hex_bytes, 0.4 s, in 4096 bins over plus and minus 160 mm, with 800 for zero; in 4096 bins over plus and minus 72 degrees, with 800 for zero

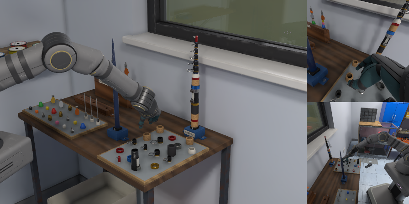R -36 659 1396, -34 87 36, 72 0 69, 22, tips 13 16 105, 13 63 106, 5 37 62. Base. Camera 748, -1 38 92, 100 2 0

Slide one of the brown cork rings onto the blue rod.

7ED7FD83F800800800BA0800800800800800800800800800800800800
